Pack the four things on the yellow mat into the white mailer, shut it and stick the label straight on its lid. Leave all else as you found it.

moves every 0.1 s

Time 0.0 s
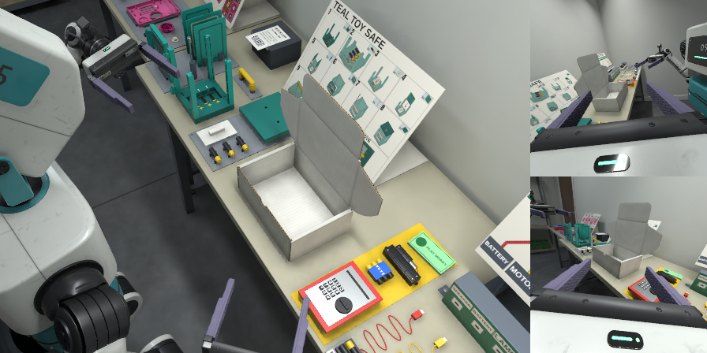C551 R501707355522514596597503477128e433751290 L436687467576508435435509425128e343736479

hold
R500498500 L500498500
R500492500e500492500 L500492500e500492500
R500484500e499483501 L500484500e500484499
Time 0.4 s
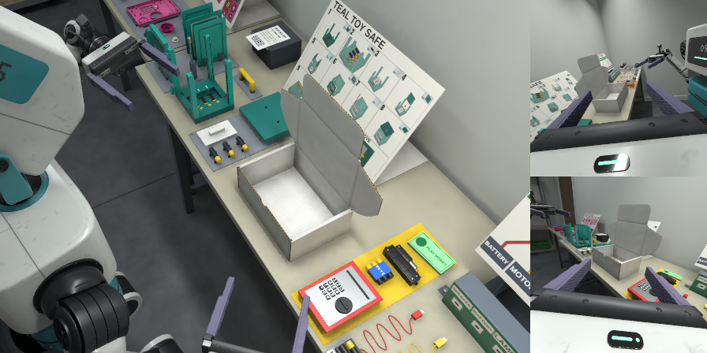C551 R501704355522514597597503477128e433750290 L436685467576507435435509425128e343735479

R500478500e500478500 L500478500e500478500
R500474500e503477498 L500474500e501476502
R500475500e503477498 L500475500e501476502
R500477500e501478499 L500477500e500478501
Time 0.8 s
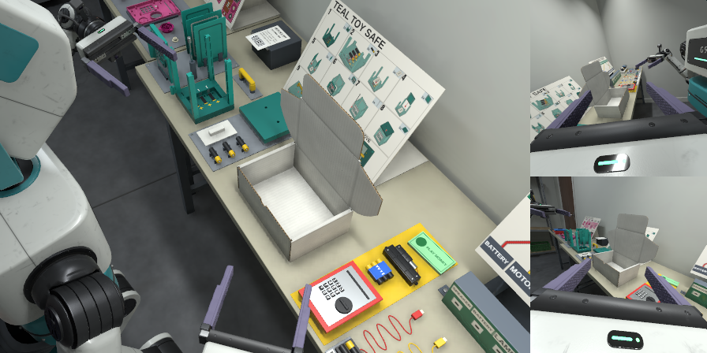C551 R500693355522514596597503477128e434740289 L436674467576508435435509425128e343724479

R500479500e500479500 L500479500e500479500
R500479500e500479500 L500479500e500479500
R500480500e500480500 L500480500e500480500
R500481500e499481501 L500481500e499481499
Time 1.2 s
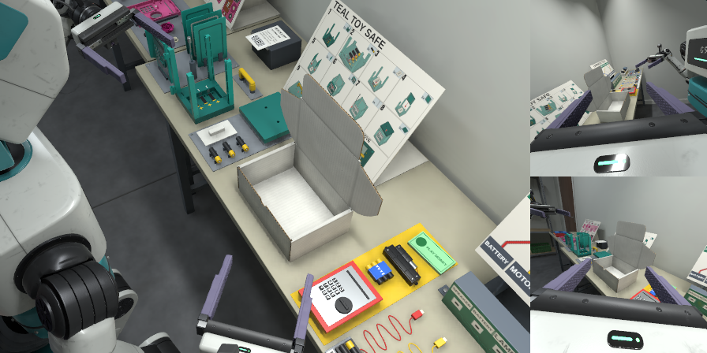C551 R500684355522514596597503477128e434731289 L436665467576508435435509425128e343715480

R500483500e497481502 L500483500e499482498
R500488500e495484504 L500488500e498485496
hold
hold
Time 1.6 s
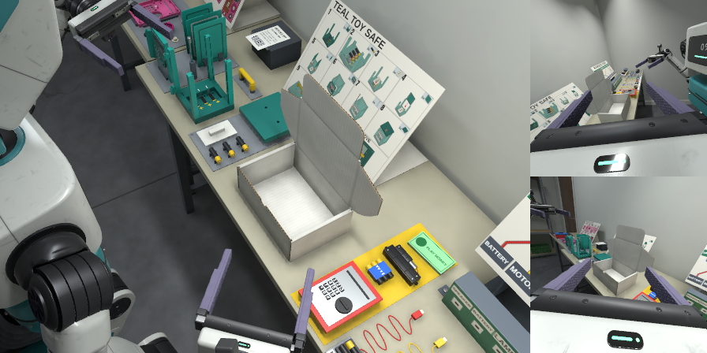C551 R500680355522514596597503477128e432724291 L436661467576508435435509425128e343709478

hold
hold
hold
B500500498
B500500489
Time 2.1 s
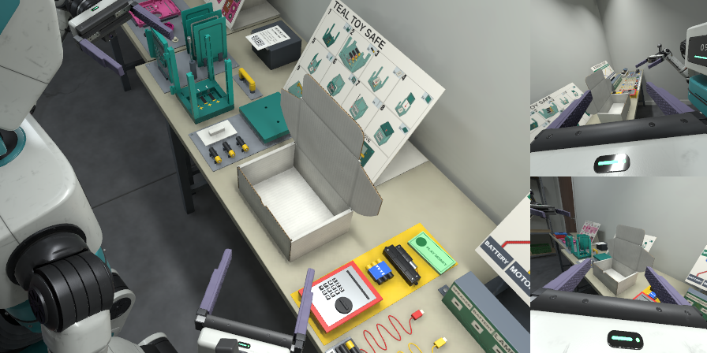C551 R500680355522514596597503477128e432724290 L436661466576507435434509425128e343709479

B500500476
R500500499 B500500469
B500500475
B503500488
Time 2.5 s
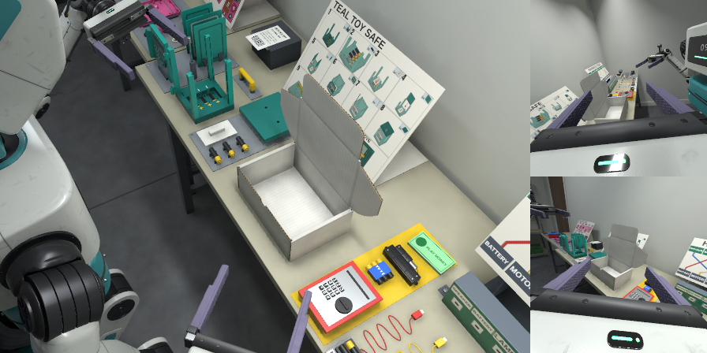C551 R499680346530514594595503470128e426724287 L444661462570508429429509430128e352709481

R500500501 B514500492
B529500486
B542499479
B547499476
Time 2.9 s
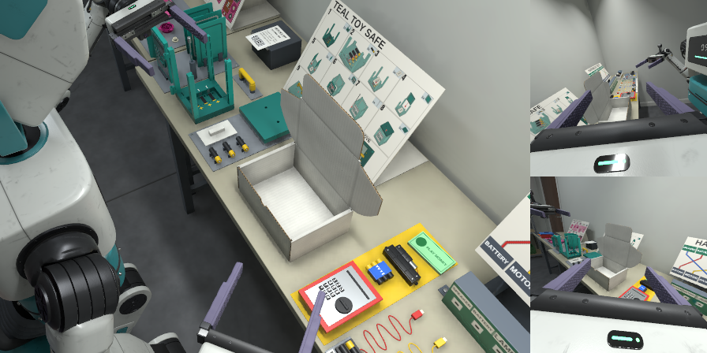C551 R507680347534514593594503466128e432724291 L456661466567508427426509433128e365709489

B543499478
B531499484
B514500492
hold
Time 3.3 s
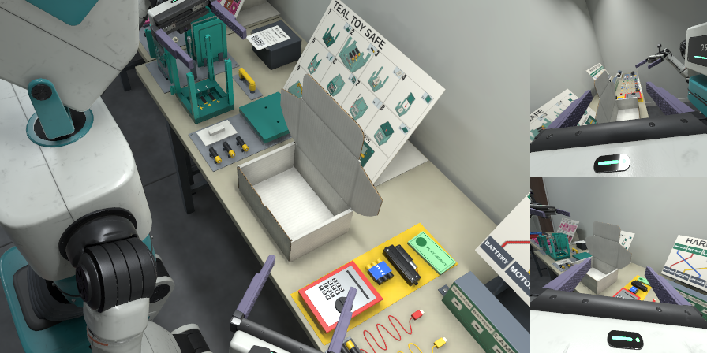C551 R518681350538514591592503461128e440724297 L473661471563508423423509437128e383709498

hold
hold
hold
hold
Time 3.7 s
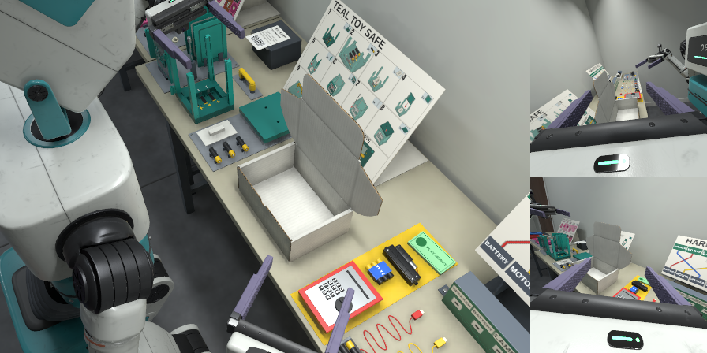C551 R517680349538514591592503461128e439724297 L472661470564508423423509437128e382709498

hold
R509510497497502502500 L501506498502498503489
R519522495494505505500 L501513496504495506470
R525531496492507507500 L501519495506493510500
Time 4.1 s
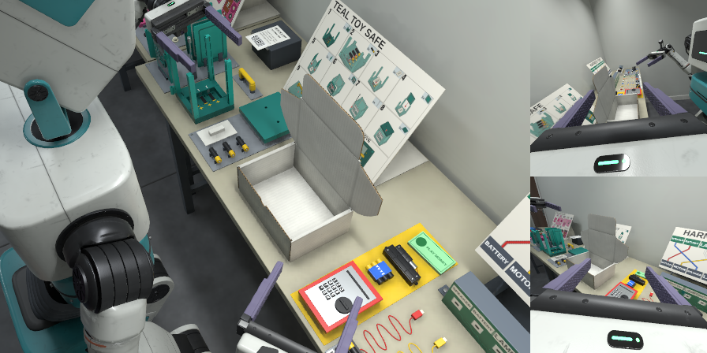C551 R522687348542521588590505457128e439724296 L472664469567515427426506434103e380709498

R527537499490508509500 L501523494508491512464
R528540502488509510500 L502525493509490513500
R529540505487510510500 L501526493509490513479
R529536508487510510500 L501526494509490513500
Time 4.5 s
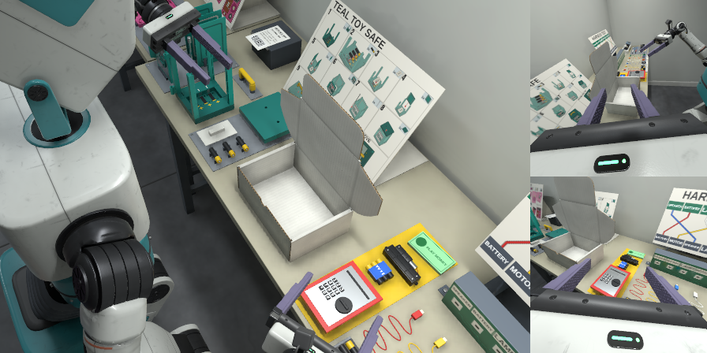C551 R535704350548542577582509444128e442721292 L473676466571537441435502424057e372704501

R528531510488510510500 L500526494509491514481
R526525514488510510500 L500524494508491513500
R523521518488510510500 L500523494508491512492
R518515521487510510500e547483491 L500518495507493510500
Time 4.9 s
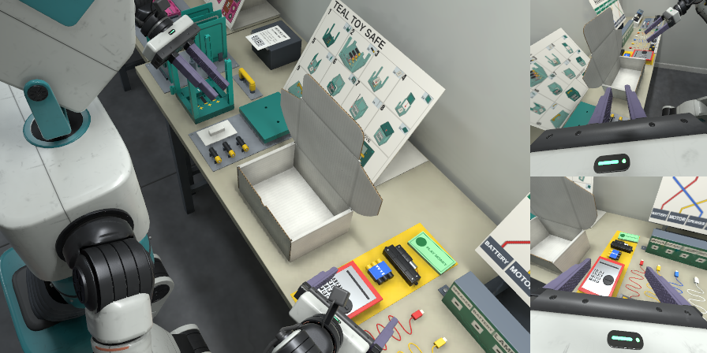C551 R545715357550563560572509431128e455715286 L473686463569557456446500416031e370697506

R513510522488510510500 L500512497504495507500
R507506523488510510500 L499506499502498503500
R500505521488509510500 L499502500
R493505517488509509500 L500500500500500500500
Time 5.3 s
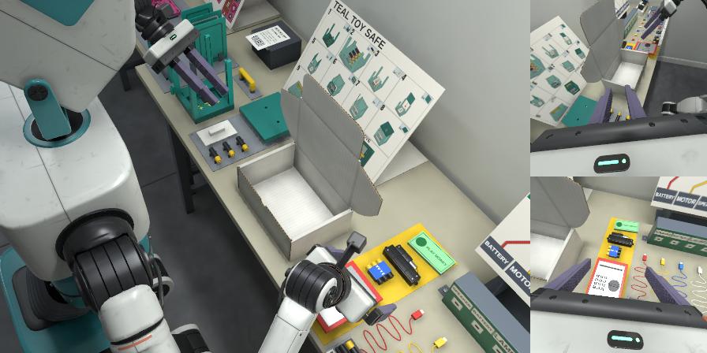C551 R547717366547578542562505421128e479705285 L473688463568562460449500414031e372695507

R488505512490508509500
R483504506492507507500
R481503502494504505500
R487501501497502503500
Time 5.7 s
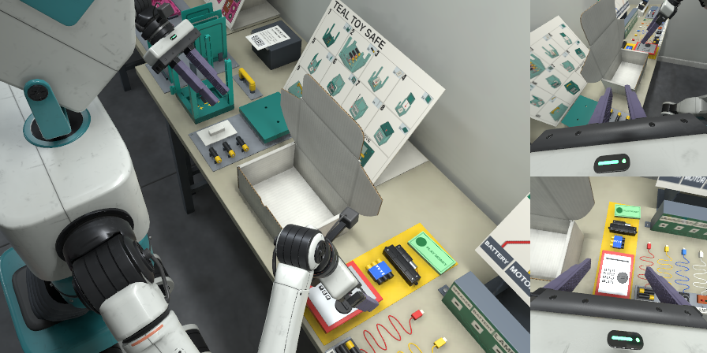C551 R540719369542587525552499415128e491699290 L473688463568562460449500414031e372695507

L500500500
hold
hold
R499511500
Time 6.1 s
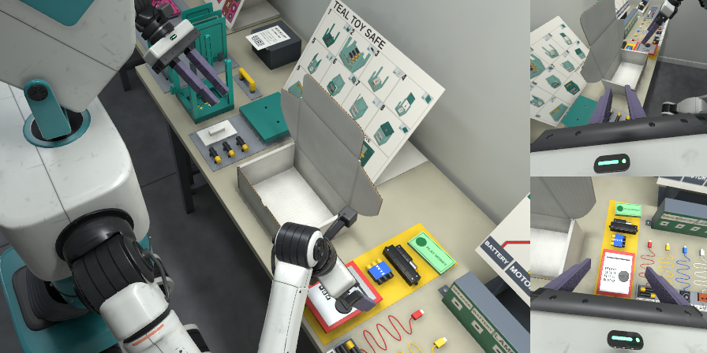C551 R540720369542587525552500414128e492699291 L473688463568561460449500414031e372695507

R499523500
R499532500
R499536500501500501500
R499532500
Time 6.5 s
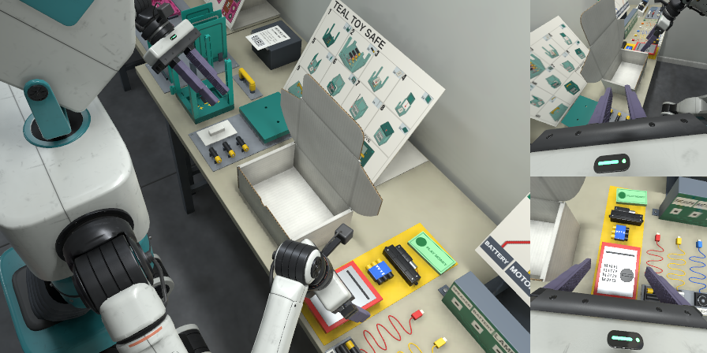C551 R539734369541588526552501415128e485703288 L473688463568561460449500414031e372695507

R500523500
R500512500
hold
hold
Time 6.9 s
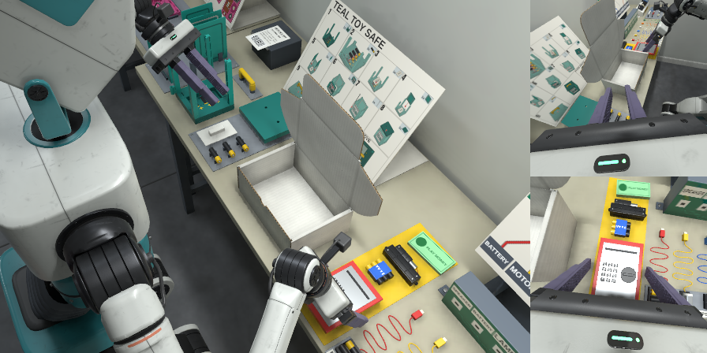C551 R539738369541588526552501415128e482704287 L473688463568561460449500414031e372695507

R499499500500500499460
R499499500500500500460
R500500500500500500460
hold
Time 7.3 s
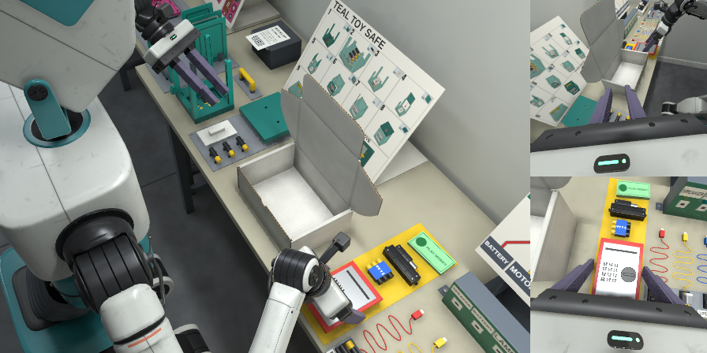C551 R539738369541587526552501415105e482704287 L473688463568561460449500414031e372695507

R500500500500500500460
R500500500500500500490
R500498500500500500490
R500489500500500500490
R500479500
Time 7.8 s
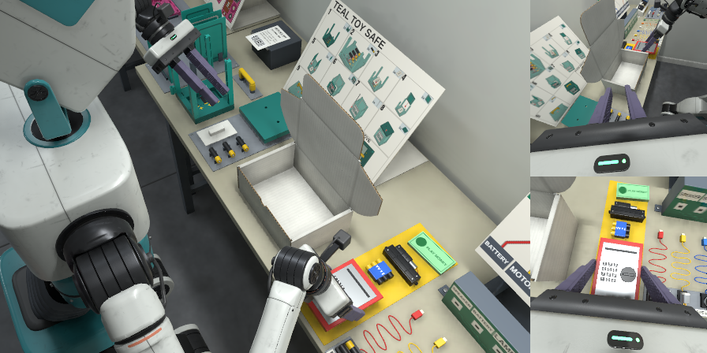C551 R539735369541587526552501415104e483704287 L473688463568561460449500414031e372695507

R500476500
R500479500
R500487500
hold
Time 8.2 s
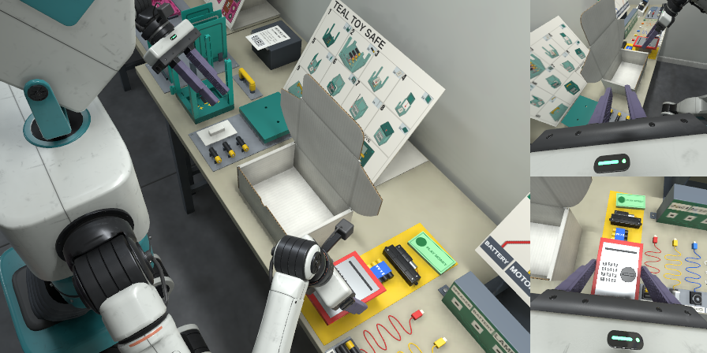C551 R539728369541587526552501414104e487701288 L473688463568561460449500414031e372695507

hold
hold
R500488501
R499475504
R492468516e529486515
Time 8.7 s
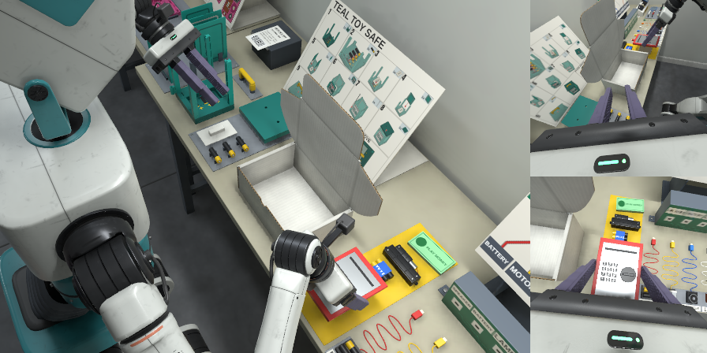C551 R539723369541587526552501415104e490700290 L473688463568561460449500414031e372695507

R484470530e538480523
R481479541e539483534
R481489548500500500500e536489543
R482496551e532490548
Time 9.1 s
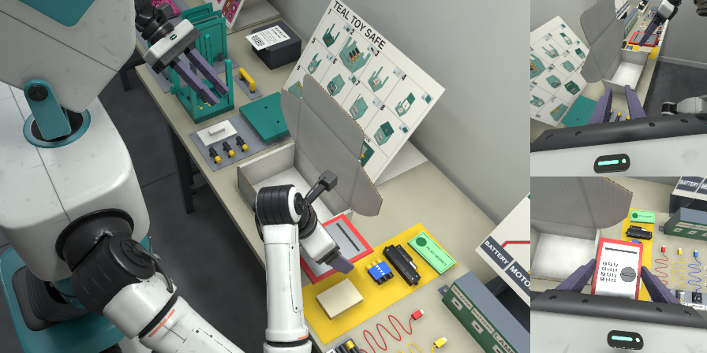C551 R531714386542588524551499414104e506693305 L473688463568562460449500414031e372695507

R483498552e528487548
R482500552e523485548
R482502552e519483547
R483509549e514483542
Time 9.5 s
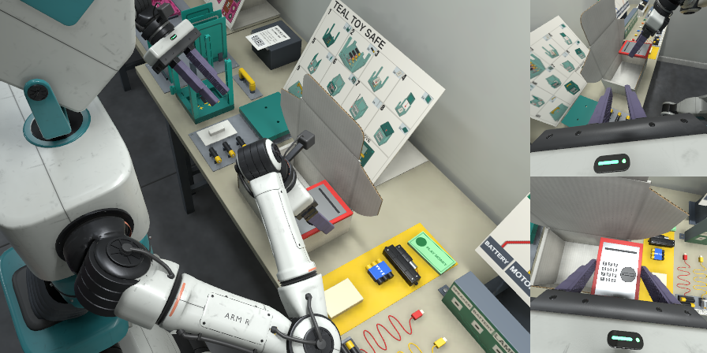C551 R523714408542587524551499414104e516687327 L473688463568562460449500414031e372695507

R486519543e509486534
R491534528e501501516
R495546513e494516500
R498546504
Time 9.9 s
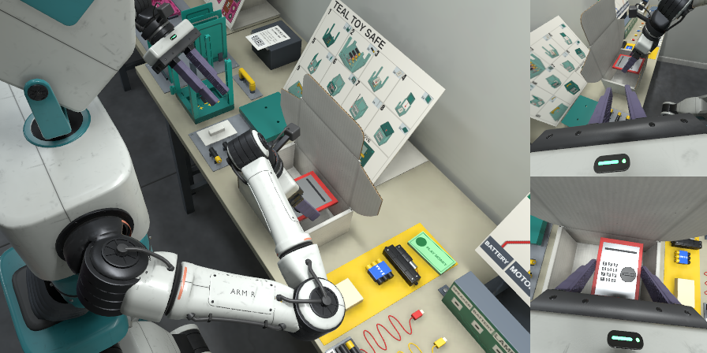C551 R519728421542587524551499414104e517686337 L473688463568561460449500414031e372695507

R499539500
R500528499
R500519500500499500512
R499510500
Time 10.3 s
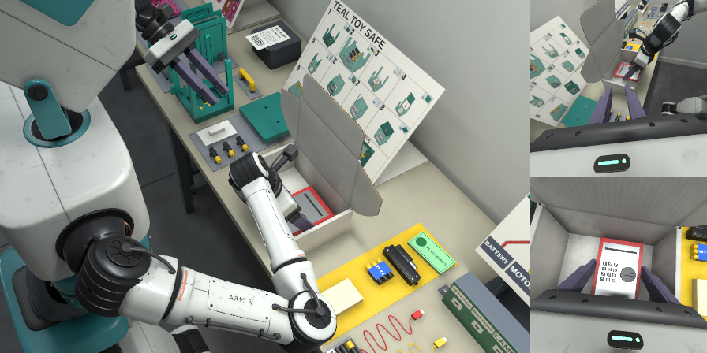C551 R519741421542587525552500414104e515692334 L473688463568561460449500414031e372695507

R500503500
hold
R500500499
hold
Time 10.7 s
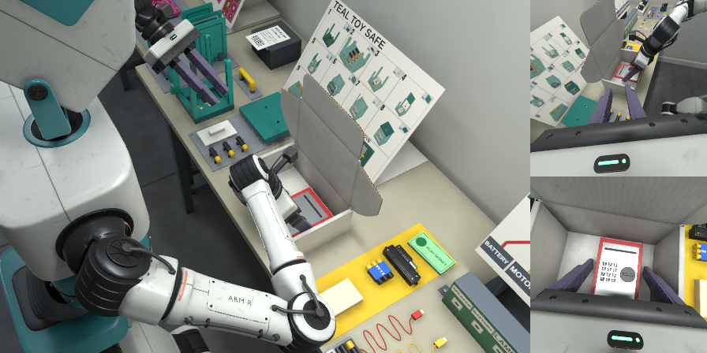C551 R519742421542587525552500415116e515692333 L473688463568561460449500414031e372695507

hold
hold
R499489500
R499476500
R500463500
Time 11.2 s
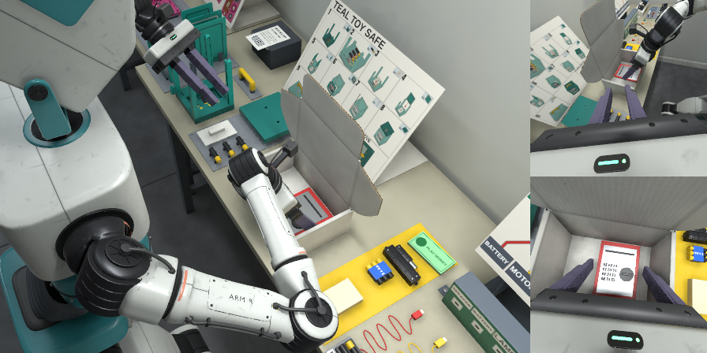C551 R518735421542587525552500415116e515691334 L473688463568561460449500414031e372695507

R501455499
R503452496e512470503
R507455489501500500500e511464493
R516468476501499499500
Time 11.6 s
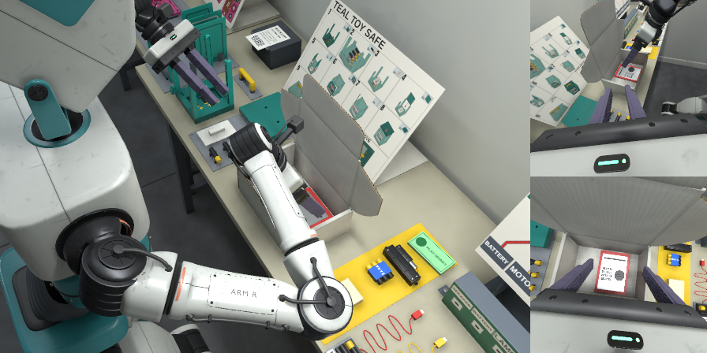C551 R521715417542587526552501415116e520679334 L473688463568561460449500414031e372695507

R524484465501498498500
R529494460502498497500
R530499458502498497503
R529501457501498497500
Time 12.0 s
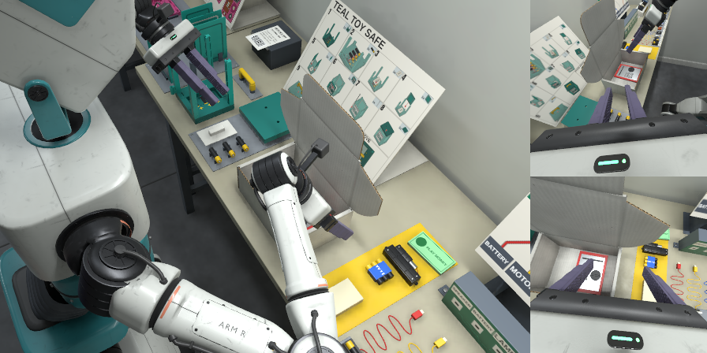C551 R534713400544584530555500417116e516674311 L473688463568561460449500414031e372695507

R529501458501498498500
R529500458502498497500
R530500458502498497500
R532500460502498497500
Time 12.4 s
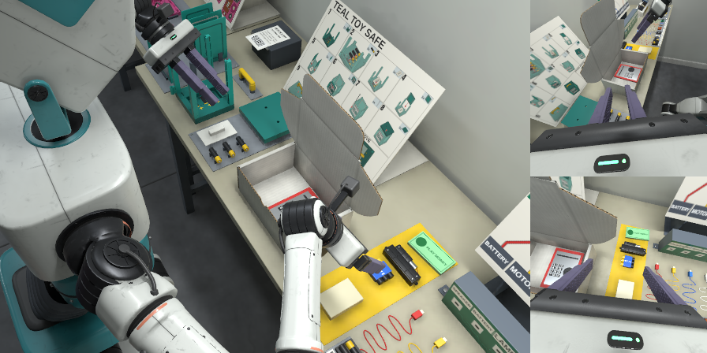C551 R547713382547582534558501419119e504668288 L473688463568561460449500414031e372695507

R535500465502498498500
R540501481501499498500
R546501499
R547502515500500499500e523513525
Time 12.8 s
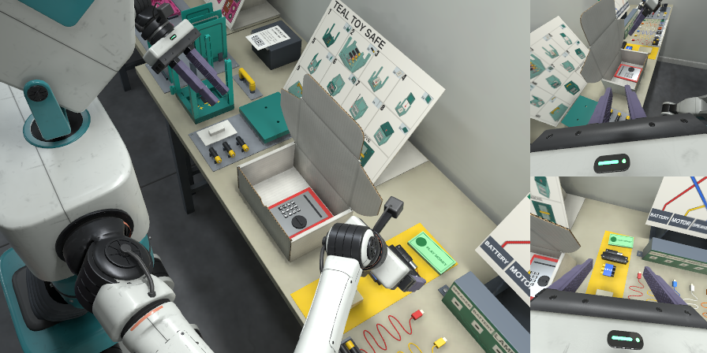C551 R566713376548580536560501420119e500665283 L473688463568561460449500414031e372695507

R546501523e528513534
R545501527
R543503528
R539506529
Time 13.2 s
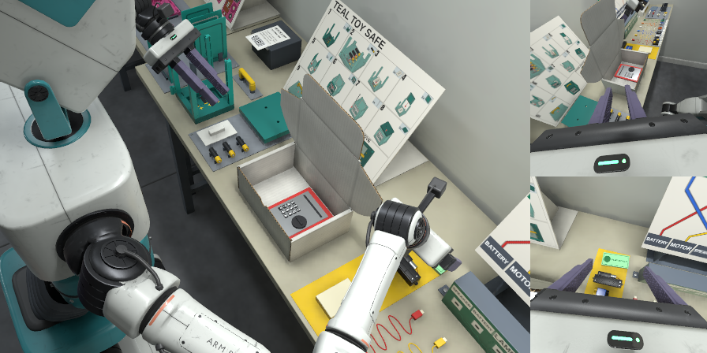C551 R585714388548580536560501420119e511671299 L473688463568561460449500414031e372695507

R533509529
R522511525
R512510520500500499500
R504506511
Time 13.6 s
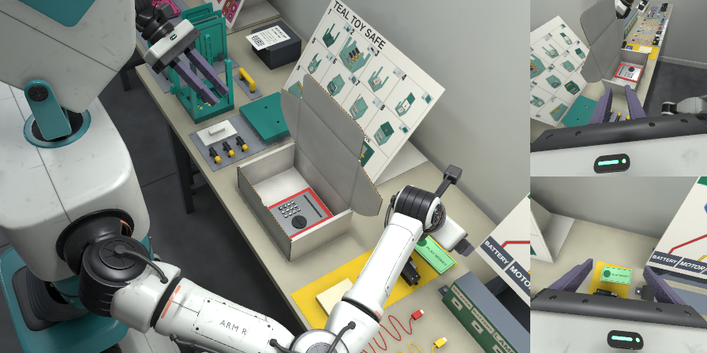C551 R593719398548580536560501420119e517675312 L473688463568561460449500414031e372695507

R501502504
hold
hold
R500509500
R500518500
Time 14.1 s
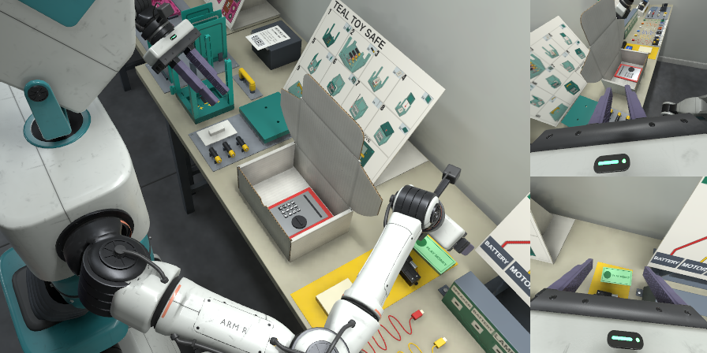C551 R593720398548580536560500420119e517675313 L473688463568561460449500414031e372695507

R501527500500501500500
R502533499
R502535499
R501533499500501500500
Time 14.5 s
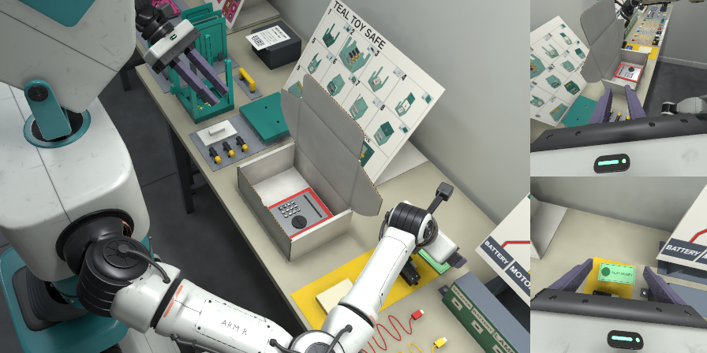C551 R594734398548580536559500419119e516680314 L473688463568561460449500414031e372695507

R500525500
R500517500
R500509500
hold
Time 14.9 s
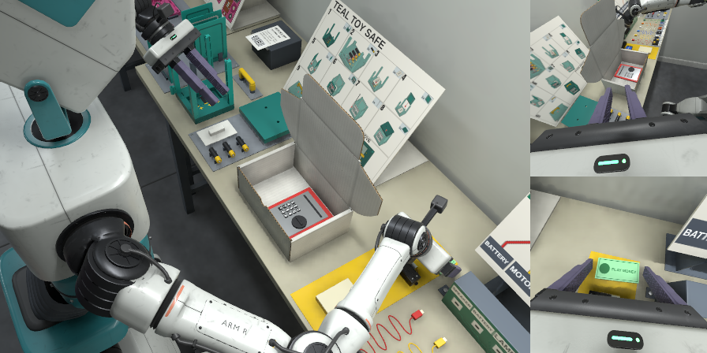C551 R594742398549580535559500419119e515683315 L473688463568561460449500414031e372695507

hold
R500499500500500500460
R500500500500500500460
R500500500500500500460
hold
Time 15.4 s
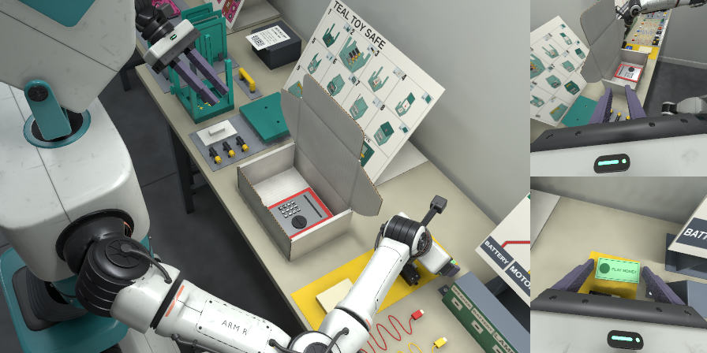C551 R594742398549580535559500419103e515683315 L473688463568561460449500414031e372695507

R500500500500500500460
R500500500500500500490
R500498500500500500490
R500487500500500500490
R500476500
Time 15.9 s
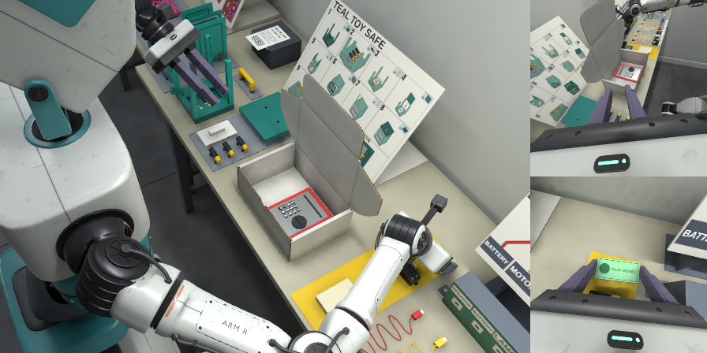C551 R594740398549580535558500419099e515683314 L473688463568561460449500414031e372695507

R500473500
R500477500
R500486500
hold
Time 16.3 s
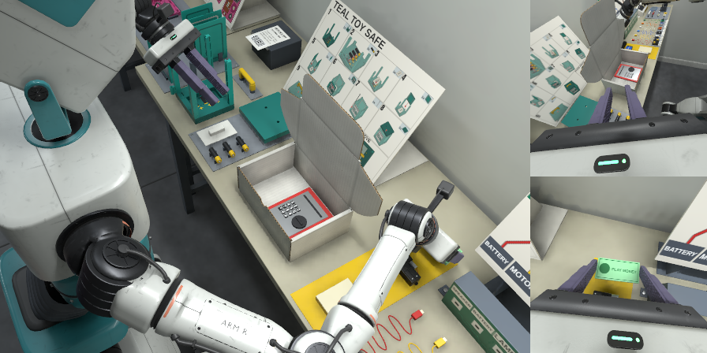C551 R594730398549580535559500419099e516679314 L473688463568561460449500414031e372695507

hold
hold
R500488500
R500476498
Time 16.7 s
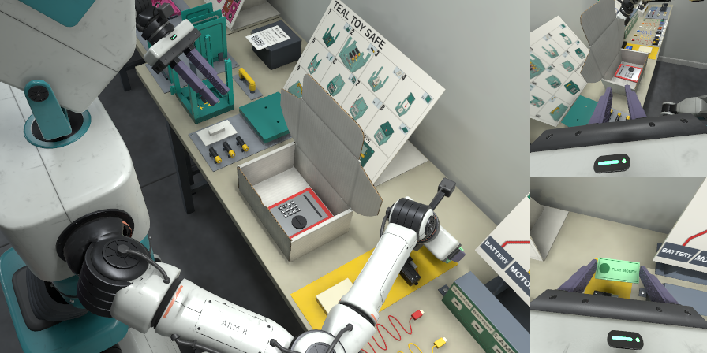C551 R594727398549580535558500419099e516679314 L473688463568561460449500414031e372695507

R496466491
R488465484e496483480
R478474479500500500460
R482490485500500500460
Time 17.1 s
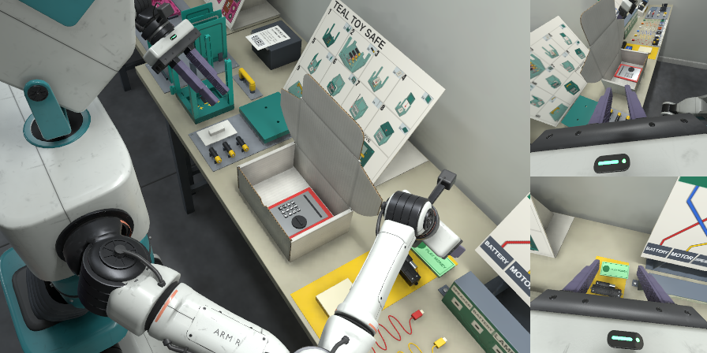C551 R588714390549580535558500419089e514673306 L473688463568561460449500414031e372695507

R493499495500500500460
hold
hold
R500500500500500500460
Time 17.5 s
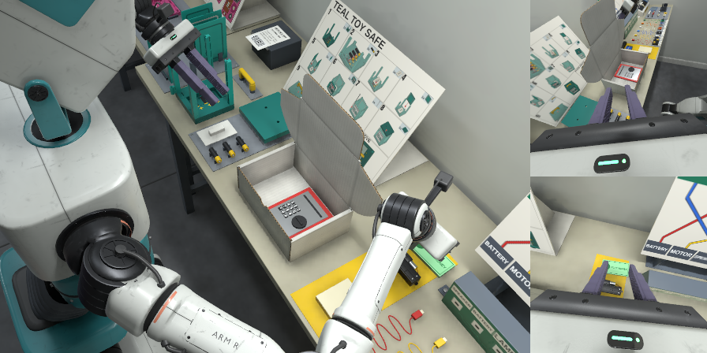C551 R587714390549580535558500419049e514672304 L473688463568561460449500414031e372695507

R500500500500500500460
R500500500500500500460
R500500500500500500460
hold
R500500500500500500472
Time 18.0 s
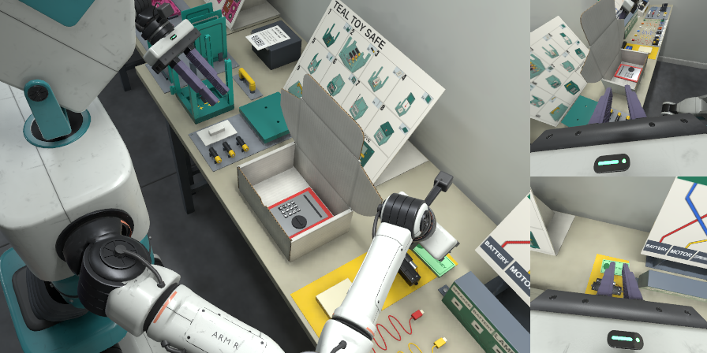C551 R587714390549580535558500419008e514672304 L473688463568561460449500414031e372695507

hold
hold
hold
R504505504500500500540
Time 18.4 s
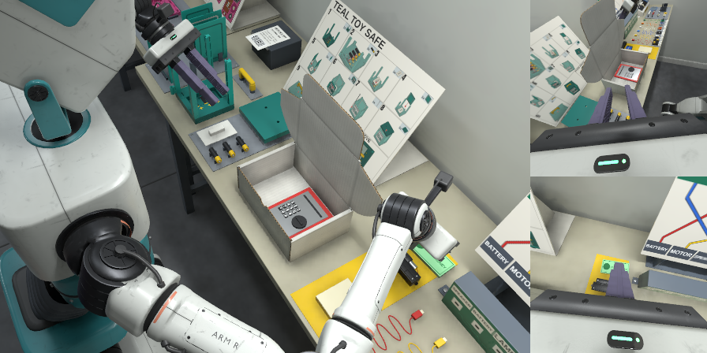C551 R587714390549580535558500419000e514672304 L473688463568561460449500414031e372695507

R508511508500501500540
R510514510500501500540
R511514510500501500540
R510513509500500500540
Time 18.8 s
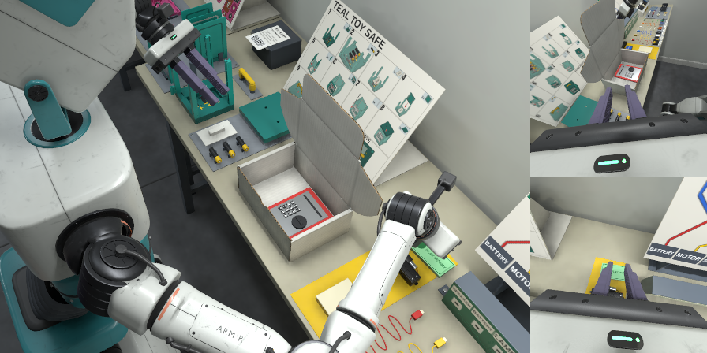C551 R591720394549580535557500418038e515675309 L473688463568561460449500414031e372695507

R508510507500500500540
R505505504500501500540
R501502501500500500540
R500500500500500500523
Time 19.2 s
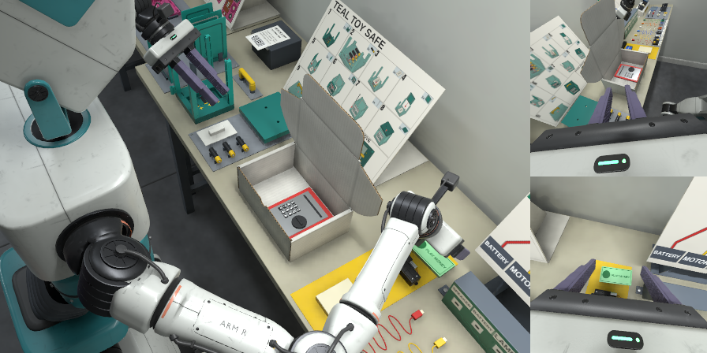C551 R593723396549580534557500418117e516676312 L473688463568561460449500414031e372695507

hold
R500501500
R500510500
R500522500
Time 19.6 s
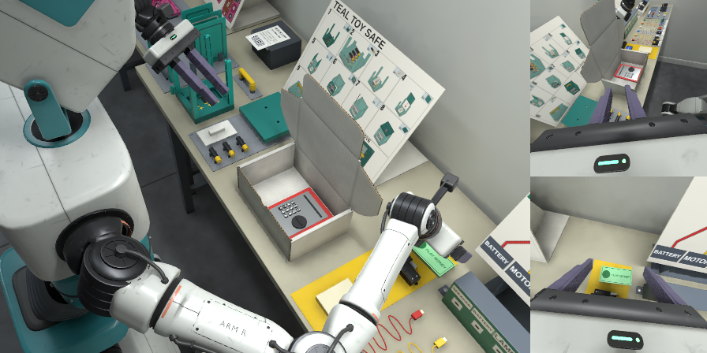C551 R593724396549580534557500418120e516677312 L473688463568561460449500414031e372695507

R500532500500499500500
R500537499
R500532500
R499523500
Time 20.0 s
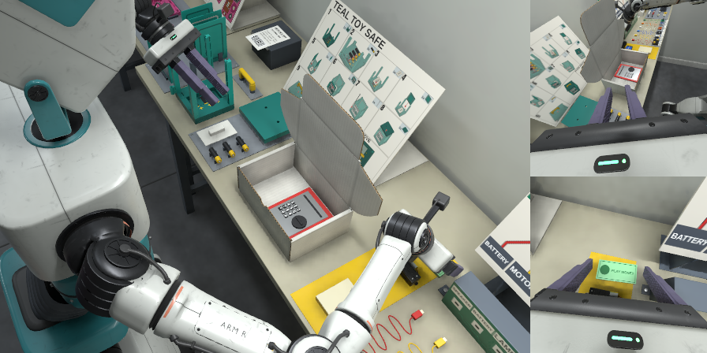C551 R593739396549580535558500418120e515682313 L473688463568561460449500414031e372695507

R500512500
hold
hold
R500500500500500500460
R500500500500500500460
